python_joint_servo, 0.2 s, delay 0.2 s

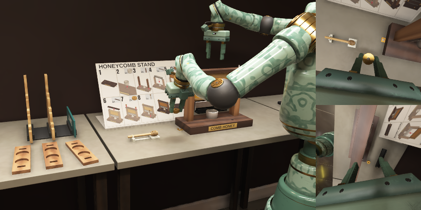R joints 95 18 -77 83 135 -129 22, 501 -65 322, 0 1 -100, 100 -1 0, 61. L joints 42 44 -42 104 84 -99 39, 506 246 133, 29 -17 -94, -51 -86 0, 31. Torso joints 381. Base. Camera -179 1292 509, 57 -77 -28, -80 -60 2
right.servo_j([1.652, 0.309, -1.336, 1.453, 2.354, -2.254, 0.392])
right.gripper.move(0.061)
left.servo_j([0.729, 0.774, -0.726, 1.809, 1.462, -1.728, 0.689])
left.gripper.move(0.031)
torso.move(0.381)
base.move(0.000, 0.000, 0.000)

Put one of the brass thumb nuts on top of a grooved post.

right.servo_j([1.382, 0.414, -1.081, 1.394, 2.154, -2.397, -0.302])
right.gripper.move(0.054)
left.gripper.move(0.021)
